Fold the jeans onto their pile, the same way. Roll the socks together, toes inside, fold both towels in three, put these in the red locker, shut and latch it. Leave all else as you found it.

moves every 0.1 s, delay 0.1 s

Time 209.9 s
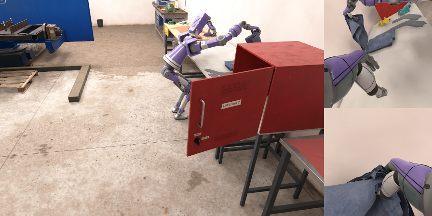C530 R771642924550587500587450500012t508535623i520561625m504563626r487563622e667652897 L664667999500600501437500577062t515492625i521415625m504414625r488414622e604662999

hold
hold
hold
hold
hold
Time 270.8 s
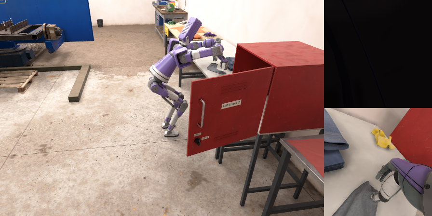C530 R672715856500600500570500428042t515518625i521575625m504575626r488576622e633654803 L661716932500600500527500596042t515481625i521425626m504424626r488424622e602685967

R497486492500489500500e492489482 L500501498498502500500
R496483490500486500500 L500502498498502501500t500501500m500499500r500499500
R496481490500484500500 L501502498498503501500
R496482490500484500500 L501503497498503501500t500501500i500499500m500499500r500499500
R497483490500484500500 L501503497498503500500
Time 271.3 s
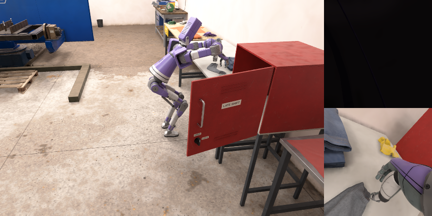C530 R670706851500600500585500448042t515518625i521575625m504575626r488576622e628649792 L661717931499600496531504595044t515482625i521424626m504423626r488423622e604686965

R497484490500485500500 L500502498498503500500t500502500i500499500m500499500r500499500
R496486491500485500500 L500502499498503501500r500499500
R496487491500485500500 L501502500499503501500
R497488490500485500500e490509477 L501503500
R498489490500484499500 L500503500499501500500
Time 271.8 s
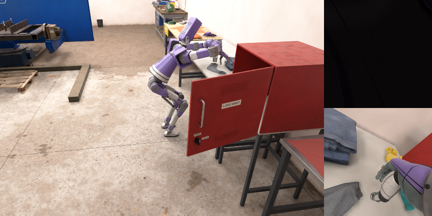C530 R668699846501600500596500474042t515518625i521575625m504575626r488576622e622650780 L661718930498600494536506593047t515484625i521423626m504423626r487422622e605686963

R498491491500484499500e490512479 L500503500
R497490492501485499500e490514480 L500502500500500500500
R497491491501485499500e488511480 L500503500
R498492490500485499500 L500503500
R498492491500484499500 L500503500
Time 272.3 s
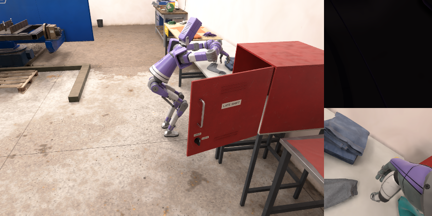C530 R667694841503600501600497502042t515518625i521575625m504575626r488576622e616655769 L661720930498600493536507593047t515484625i521423626m504423626r487422622e605687963

R498493491500484499500 L500503500
R498493491500485499500 L500503500
R498493491500485499500 L500503500
R498493491501484499500 L500503500
R498494490501484499500 L500503500
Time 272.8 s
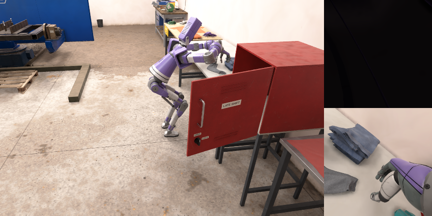C530 R666690836504600502595495531042t515518625i521575625m504575626r488576622e609659761 L661721930498600493536507593047t515484625i521423626m504423626r487422622e605688963

R498494490500485499500 L500504500
R499494491500485499500 L500504500
R499495491501485499500 L500504500
R499496490501485500500 L500504500
R499495489501485500500 L500505500
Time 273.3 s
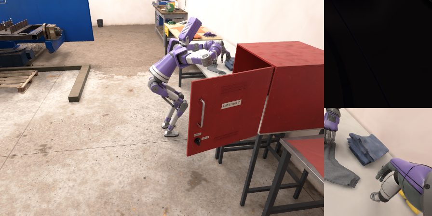C530 R665687831505600504582494556042t515518625i521575625m504575626r488576622e603662756 L661724930498600493536507593047t515484625i521423626m504423626r487422622e604689963

R499495489501485499500 L500505500
R499496489500485499500 L500505500
R499497489500484499500 L500505500
R500497489501484499500 L500506500
R500497490501486500500e495500497 L500505500
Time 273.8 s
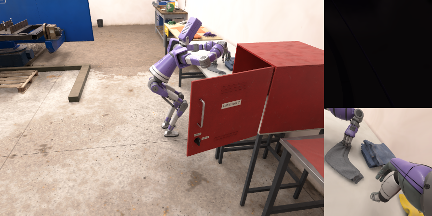C530 R665685826505600507562491578042t515518625i521575625m504575626r488576622e600665753 L661726930498600494536507593047t515484625i521423626m504423626r487422622e604690963

R500498491500488500500 L500504500e500499501
R500498493500491499500 L500503500e499498501
R500499497500495500500 L500502500
hold
R500500500500500500500
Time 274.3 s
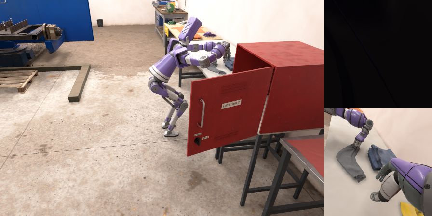C530 R665684823505600508551491585042t515518625i521575625m504575626r488576622e600664753 L661728930498600494536507593047t515484625i521423626m504423626r487422622e604690964

hold
hold
L500501500501500500500m501499500
L500502500502500499500
L500502500
L500502500t500499500i500501500r500502500
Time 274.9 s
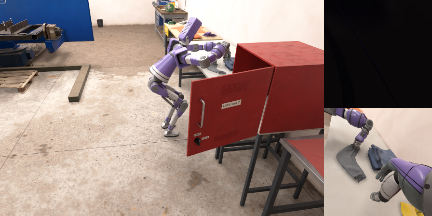C530 R665684823505600508551491585042t515518625i521575625m504575626r488576622e599664753 L661728930499600495536505593047t515484625i521423626m504422625r487422622e604690964

L500503499t501493499i500504499m500502499r500506500
L499503498t501486498i499508499m500504499
Lt501482496i499510498m500506499r500504500
L499502499t501486497i500509499m500506500r500503500
L499502499t501491498i500507499m500505500r500504500
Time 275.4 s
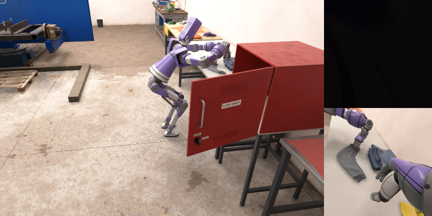C530 R665684823505600508551491585042t515518625i521575625m504575626r488576622e599665753 L661729929499600495536505593024t516469622i521431624m504427624r488428622e604690964

L499503498t500494499i500506499m500505500r500505500
Lt500495499i500505499m500504500r500505500
L499503499t500496499i500505499m500504500r500504500
L499503499t500496500i500504500r500504500
L499503499i500504500m500503501
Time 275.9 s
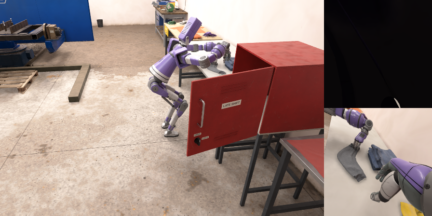C530 R664684823505600508551491585042t515518625i521575625m504575626r488576622e599664753 L661729928499600495536505593009t516460620i521439623m504435623r488435622e603691964

L499503499t500497500i500504500r500503500
L499504499t501496499i500505499m500503500r500503500
L499504499t501495499i500505499m500503500r500503500
L499503499t501494498m500503500r500503500
L500503499i500504499
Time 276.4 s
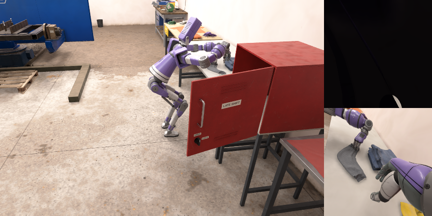C530 R664684823505600508551491585042t515518625i521575625m504575626r488576622e599664753 L660729927499600495536505593003t516459621i521442624m504439623r488440622e603691964

L500504499t501494498i500505499m500502500r500502500
L499504499
L499503498t501493498r500502500
L499504498i499505498m500502500
L499504498t501492497
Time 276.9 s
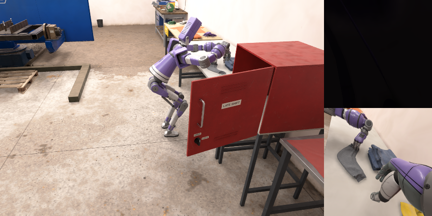C530 R664684823505600508551491585042t515518625i521575625m504575626r488576622e599664753 L660729926499600495536505593002t516459622i521443624m504441623r488443622e603691964

L499503498t501491497r500501500
hold
hold
Li500506498
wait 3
L499498499504500499500
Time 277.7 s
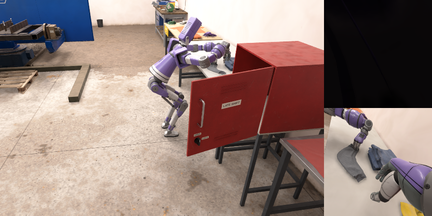C530 R664684823505600508551491585042t515518625i521575625m504575626r488576622e599664753 L660729926499600495536505593001t516459622i521443624m504442623r488444622e603691964

L499493498507500498500
L499490497511500496500m500502500
L499488497513500495500
L498490496514500495500i499507498r500501500
L498493495514500495500t501491497
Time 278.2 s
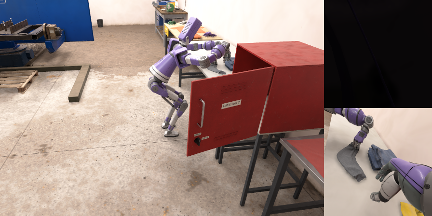C530 R665684823505600508551491585042t515518625i521575625m504575626r488576622e599664753 L659724925506599515536484592001t516459622i521443624m504442624r488444622e603687965

L498494493514500495500
L497495492514500495500i500507498m500502500r500501500
L497497492514500495500m500503500
L497498492514500494500t501490496m500503499
L497499492514500494500t501489496i500508498m500503499r500501500
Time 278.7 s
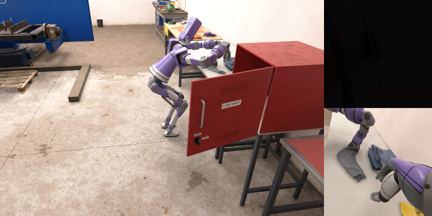C530 R665684823505600508551491585042t515518625i521575625m504575626r488576622e599664753 L658722922515590540533457584001t516459622i521443624m504443624r488446622e605683963

L496501491514500495500
L496502491514500495500m500503499
L497502491514500495500t501488496i499508497r500501500e507490492
L497502491513500495500e507487492
L496502491514500495500m500503499r500501500e509486488
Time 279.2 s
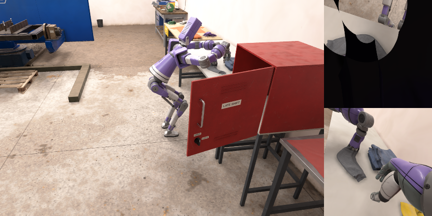C530 R665684823505600508551491585042t515518625i521575625m504575626r488576622e600665753 L657722918524575562527434570001t516459623i521444625m504443624r488447622e609679959

L496504490514500495500t501487495i499509497m500504499e510489485
L496505490513500495500r500501500e509490486
L497506492510500495500e507491488
L498505494508500496500e505492491
L499503497e503495494
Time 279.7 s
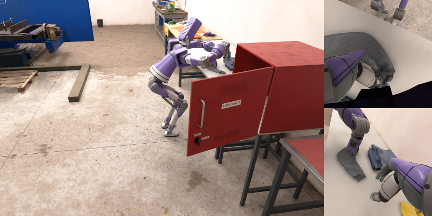C530 R665684823505600508551491585042t515518625i521575625m504575626r488576622e599664753 L655723915529557576520418554000t515460623i520444625m504444624r488448622e613674952

hold
hold
hold
hold
L498501497502500500500
L497501493503500500500e503494494
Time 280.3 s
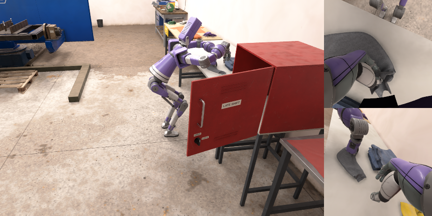C530 R665684823505600508551491585042t515518625i521575625m504575626r488576622e599664753 L655724914529556577520417552000t515460623i520444625m504444624r488448622e614673951

L496501491503501499500e504491492
L497500492503501499500e504490491
Lt501490497i500507498r500499500
L500499498t500499499i500501499m500499500r500495500
L500498500t500505501i501497500m500497501r500492500
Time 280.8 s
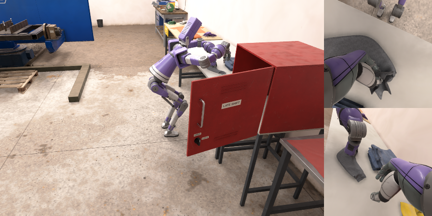C530 R665684823505600508551491585042t515518625i521575625m504575626r488576622e599665753 L654724911531552579520415549001t515460623i521444625m504444624r488447622e615670948

L500498500t500506501i500496500m500496501
L500498500t500509501i500494500m500495500r500494500
L500498500t500504500i500497500m500497500r500497500
L500498500t500505500i500496500m500496500r500496500
Lr500497500
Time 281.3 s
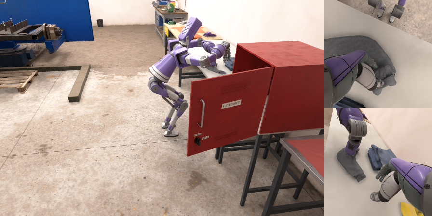C530 R665684823505600508551491585042t515518625i521575625m504575626r488576622e599665753 L654723911531553579520415549016t515469624i521438625m504438625r488438622e615669948

L498500496t500502500
L497500491
L496501489
L496501489
L495501489e503498493
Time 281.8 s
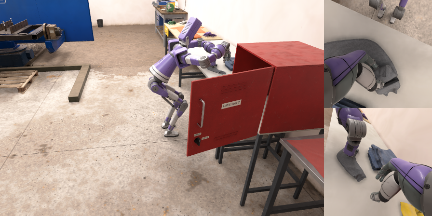C530 R665684823505600508551491585042t515518625i521575625m504575626r488576622e599665753 L652723907531553579520415549019t515470624i521436625m504436625r488435622e617670945

L496500489499500500500e502493494
R500500500 L496496489495499502500e500489497
L496492489491500504500e498491502
L496490490489500504500
L496490490489500504500t500502500i500498500m500498500r500498500
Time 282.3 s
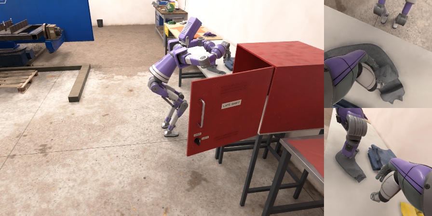C530 R665684823505600508551491585042t515518625i521575625m504575626r488576622e599664753 L650721901528562573523422558019t515470624i521436625m504436625r488435622e616666945

L497487494488500505500
L499483498487500505500t500503500i500497500m500497500r500497500
L500482500487499505500t500503500m500497500
L500481500487499505500t500503500i500497500m500497500r500497500
L500481500487500505500t500503500i500497500m500497500r500497500
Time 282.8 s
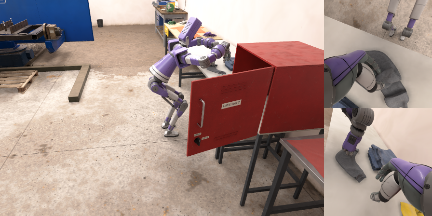C530 R665684823505600508551491585042t515518625i521575625m504575626r488576622e599664753 L649713898522580556529440574027t515474624i521432625m504432625r487432622e613666951

L501483500488500505500
L501489500492500503500
hold
hold
hold
hold
